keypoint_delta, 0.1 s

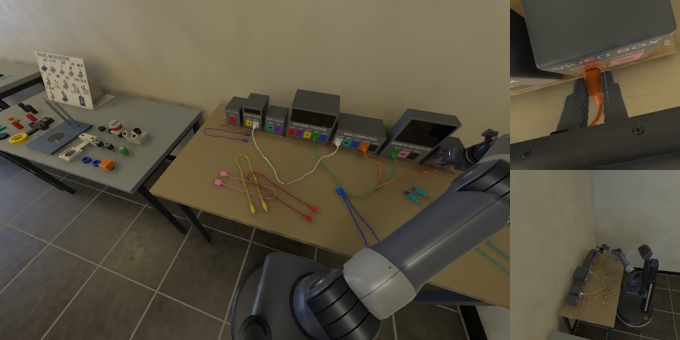R 754 531 445, 14 87 47, 96 0 -30, 17. Base. Camera 593, 0 79 61, 100 0 0

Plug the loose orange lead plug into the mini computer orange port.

R500500500485500504514500495 B500500500
